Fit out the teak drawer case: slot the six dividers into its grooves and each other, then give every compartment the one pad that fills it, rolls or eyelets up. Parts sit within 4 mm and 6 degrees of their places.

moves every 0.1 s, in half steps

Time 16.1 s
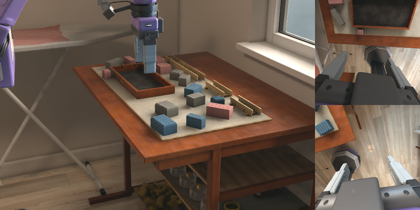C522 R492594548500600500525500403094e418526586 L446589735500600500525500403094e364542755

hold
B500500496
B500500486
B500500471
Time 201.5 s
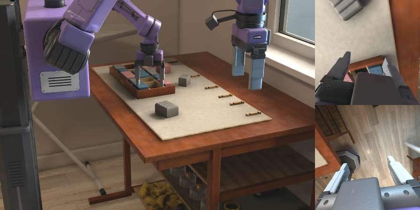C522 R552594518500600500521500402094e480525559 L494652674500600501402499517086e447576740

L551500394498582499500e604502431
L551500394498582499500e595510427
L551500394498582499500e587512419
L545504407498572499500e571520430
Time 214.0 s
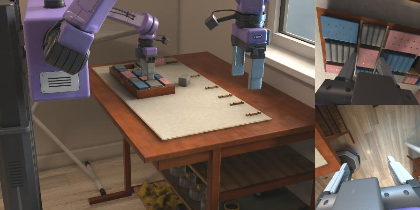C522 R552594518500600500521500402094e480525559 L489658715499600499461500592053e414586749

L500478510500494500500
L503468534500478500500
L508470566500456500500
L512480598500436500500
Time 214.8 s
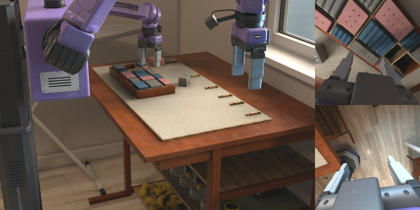C522 R552594518500600500521500402094e480525559 L492652741500600499417500556074e410586749

L514500617503424499500
L515500620503424499500
L514500617503424499500
Re500498500 L514500617502424501500e534500500
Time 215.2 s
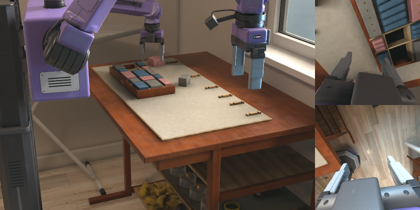C522 R552594518500600500521500402094e480525559 L494652762500600499401500512074e413585749

L514500617502424501500
L514500617502424501500
L515500615503426499500
L514502600503436499500
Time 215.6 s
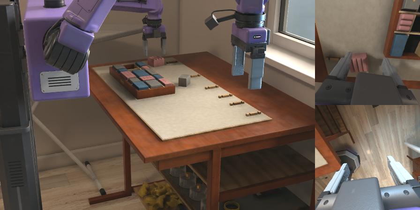C522 R552594518500600500521500402094e480525559 L497652783500600499406499466074e422585748

L509510575503452499500
L506512543503472499500
L504510519
hold
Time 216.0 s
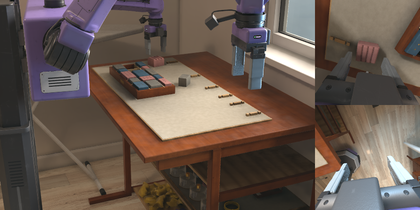C522 R552594518500600500521500402094e480525559 L498654793500600500416500445074e429585747

hold
L500500500500500500500
hold
hold
hold
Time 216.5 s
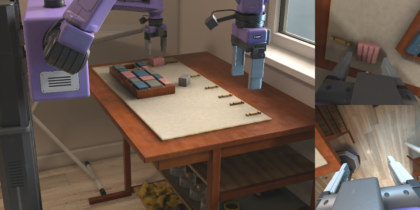C522 R552594518500600500521500402094e480525559 L498654793500600500416500445074e429585747

L500520500
L500538500
L500544500
L500532500
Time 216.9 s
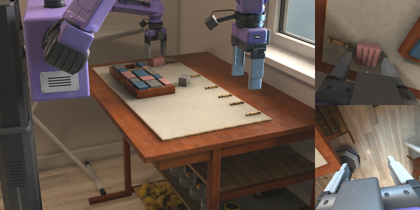C522 R552594518500600500521500402094e480525559 L498659793500600500416500445074e430587747

L501516498
hold
hold
L500500500500500500476
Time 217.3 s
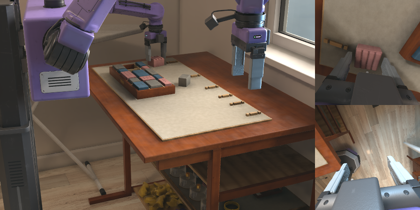C522 R552594518500600500521500402094e480525559 L498661793500600500416500445074e431587747

hold
hold
hold
hold
hold
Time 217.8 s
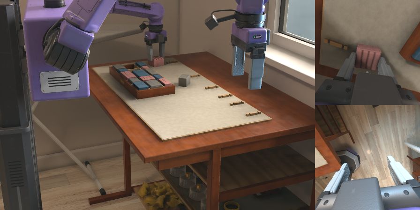C522 R552594518500600500521500402094e480525559 L498661793500600500416500445056e431587747

L500482500500500500490
L497462498500496500500
L487436484500480500500
L471426468500460500500
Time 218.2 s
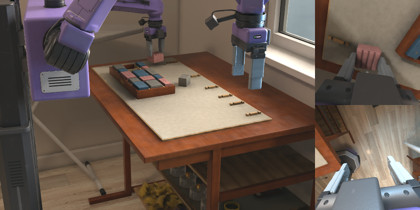C522 R552594518500600500521500402094e480525559 L497654792500600500420500440055e428585747

L458434452500442500500
L448456445500432500500
L446476438497428501500
L446488438497426501500
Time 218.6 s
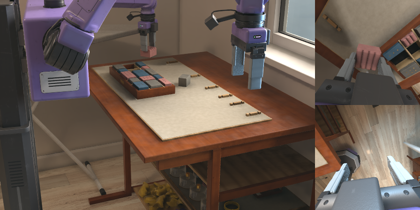C522 R552594518500600500521500402094e480525559 L488646782501600501450501413055e413584749

L447494439497426501500
L447498439499426502500
L447500439499426502500
L447502439497426501500e436512487
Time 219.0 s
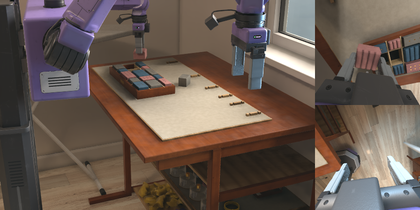C522 R552594518500600500521500402094e480525559 L479646771500600501493501400055e400588747

L448502442497426501500e437508486
L448504445497430501500
L459508454499442502500
L471512465499460502500
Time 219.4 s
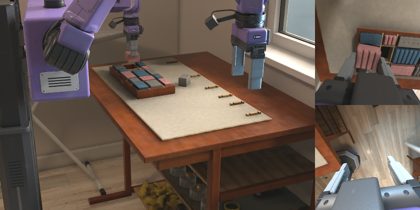C522 R552594518500600500521500402094e480525559 L471647762501600501533500406055e389589744

L484512481499478502500
hold
hold
hold
hold
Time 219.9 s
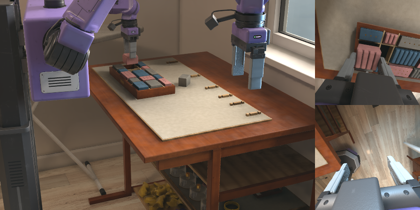C522 R552594518500600500521500402094e480525559 L470648761500600500539500408055e388590744

L500514500
L502528501
L502538501
L500538500
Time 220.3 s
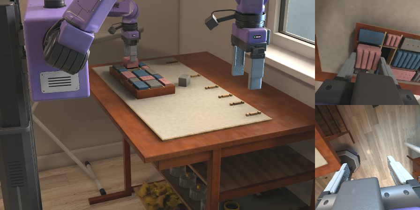C522 R552594518500600500521500402094e480525559 L470653761500600500539500408055e388590744

L500538500
L498538499
L500530500
L500522500
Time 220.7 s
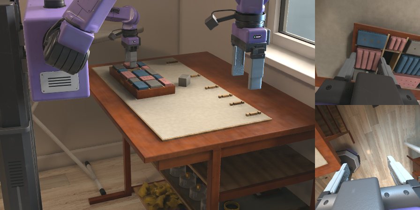C522 R552594518500600500521500402094e480525559 L470659761500600500539500408055e389590744

hold
hold
hold
L498500499500500500510
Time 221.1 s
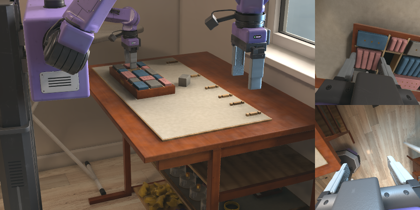C522 R552594518500600500521500402094e480525559 L470660761500600500539500408056e389590744

L500500500500500500509
hold
hold
L501496498
L501480498
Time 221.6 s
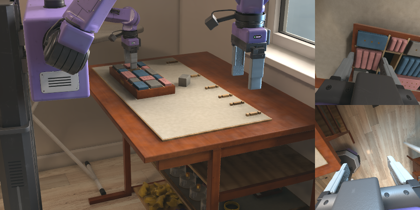C522 R552594518500600500521500402094e480525559 L470660761500600500539500408064e389590744

L507464493500504500500
L541458472500516500500
L578462447500530500500
L611476428500542500500
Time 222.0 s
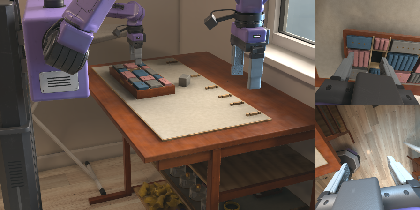C522 R552594518500600500521500402094e480525559 L478653755500600500528500404064e393589746

L622490422500546500504
L625498418500548500500
L624500416500548500500
L624500416500548500500
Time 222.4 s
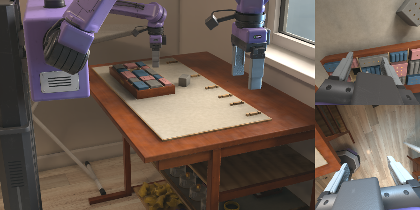C522 R552594518500600500521500402094e480525559 L500652741499600500499500400068e415585749

L624500416499548497500
L625500418499548497500
L617500423499546497500e621494462
L593506440501536498500e598504463
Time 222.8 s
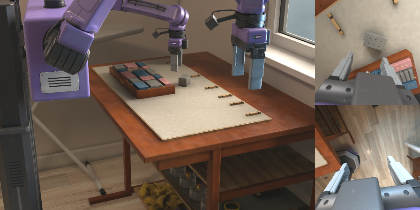C522 R552594518500600500521500402094e480525559 L522652727499600500470500404068e439582744

L563512458499524497500
L531510480499512497500
L512506494
hold
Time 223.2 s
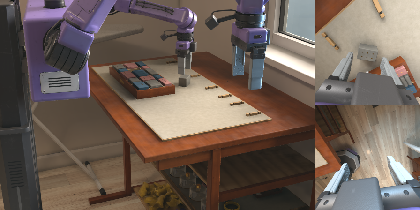C522 R552594518500600500521500402094e480525559 L528654723500600500463500407068e447583741

L500500500500500500500
hold
hold
L499520502
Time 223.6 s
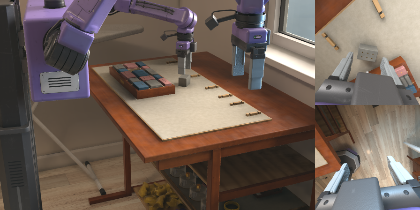C522 R552594518500600500521500402094e480525559 L528654723500600500463500407068e447583741

L499536502
L497542501
L500530500
L500516500
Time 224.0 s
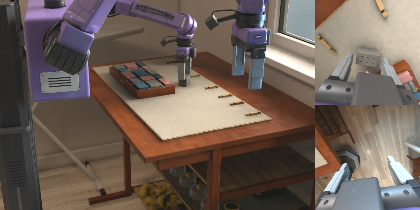C522 R552594518500600500521500402094e480525559 L528660723500600500463500407068e448585740

hold
hold
L500500500500502500476
hold
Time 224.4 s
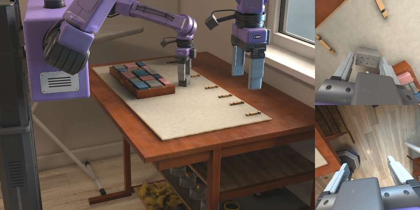C522 R552594518500600500521500402094e480525559 L528661723500600500463500407053e448585740

hold
hold
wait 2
L500482500500500500490
L496462502500502500490
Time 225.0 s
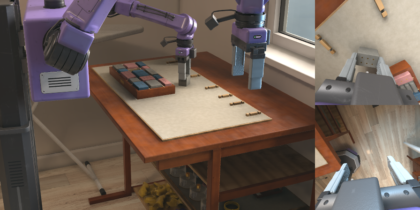C522 R552594518500600500521500402094e480525559 L528659723500600500462500407049e448585740

L474436513500510500490e460484519
L443424526500522500500
L413434542500536500500
L394454551500544500500
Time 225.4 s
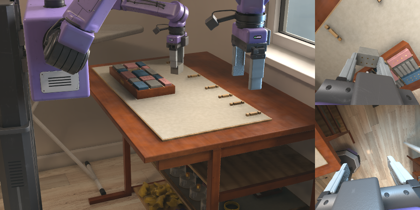C522 R552594518500600500521500402094e480525559 L518648728501600500449501414049e438582745

L384478556501550503500
L380490558501552503500
L378498557501552503500
L378498557499552502500
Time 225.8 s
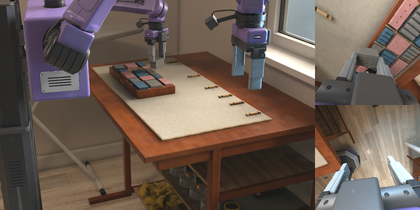C522 R552594518500600500521500402094e480525559 L497645738501600500425501434049e416584749

L378500557500552500500
L384502556502550501500
L409510544502540501500
L438516530501528503500
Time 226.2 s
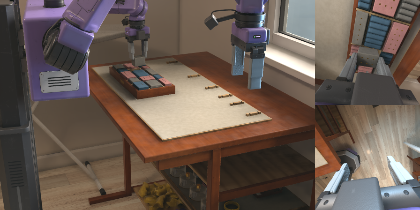C522 R552594518500600500521500402094e480525559 L478646747501600500410501457049e395588746

L467514516
hold
hold
hold
L500514500
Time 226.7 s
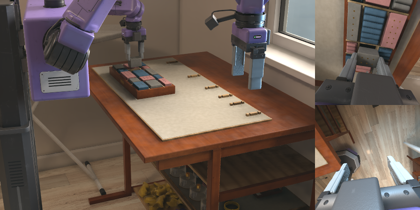C522 R552594518500600500521500402094e480525559 L475648748500600500408500461049e391589745

L500528500
L500538500
L500538500
L500534500
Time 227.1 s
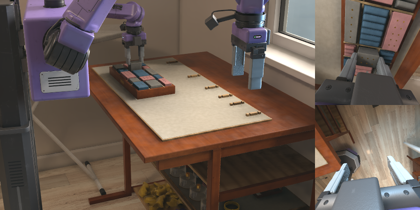C522 R552594518500600500521500402094e480525559 L475653748500600500408500461049e392589745

L500528500
L500520500
L500514500
hold
